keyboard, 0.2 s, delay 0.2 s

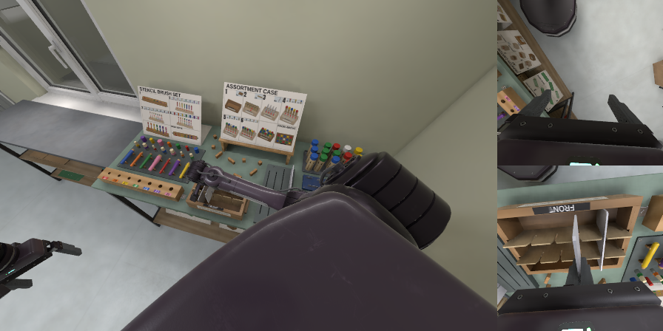R -164 708 395, 7 95 29, -97 0 25, 2. L -555 565 48, 0 100 0, -76 0 -65, 110. Base. Head -41 54. Camera 1632, 0 81 58, 100 0 0

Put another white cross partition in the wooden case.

R> f12 x2
